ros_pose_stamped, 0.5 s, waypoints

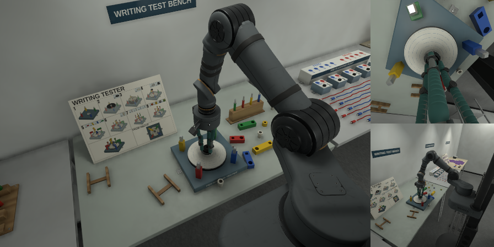R 535 -12 85, -1 0 -100, -34 -94 0, 27. Base. Camera -23 296 786, 70 -27 -66, -42 -90 -7
pose: {position: {x: 0.5355, y: -0.0121, z: 0.0849}, orientation: {x: -0.985, y: 0.171, z: 0.003, w: 0.001}}
gripper: {position: 0.0274}
base: {forward: 0.0000, left: 0.0000, turn_left: 0.000}

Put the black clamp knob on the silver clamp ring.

pose: {position: {x: 0.5355, y: -0.0121, z: 0.0848}, orientation: {x: -0.744, y: 0.668, z: 0.005, w: -0.004}}
gripper: {position: 0.0200}
base: {forward: 0.0000, left: -0.0001, turn_left: 0.000}
